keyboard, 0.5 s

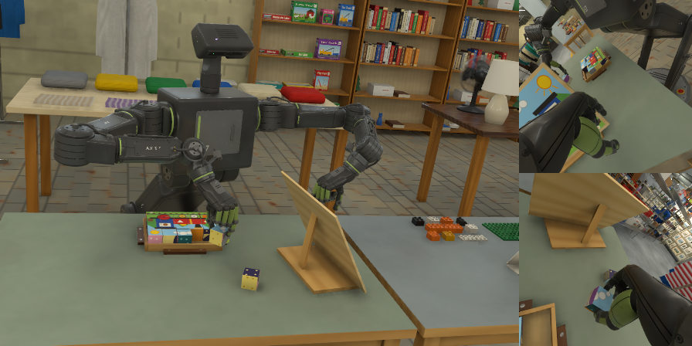R -35 637 1355, -1 100 -1, 87 0 -49, 22, tips 15 20 124, 15 72 125, 6 44 69, -10 41 61, -22 40 55. L 276 637 1595, 0 100 0, 97 0 23, 34, tips 15 -13 125, 15 -80 125, 6 -43 74, -9 -41 65, -22 -39 60. Base. Camera 742, 4 33 94, 99 -11 0

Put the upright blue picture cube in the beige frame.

R> a15 w24 q38 x15
